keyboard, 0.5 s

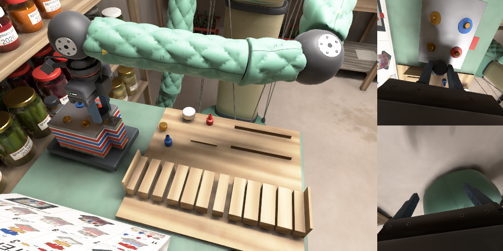R -107 1243 957, 45 87 20, -10 -18 98, 110. L -224 448 452, 0 100 0, 32 0 95, 34. Base. Camera 1441, 0 74 67, 100 1 0

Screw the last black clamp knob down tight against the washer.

L> d1 f5 w1 x34
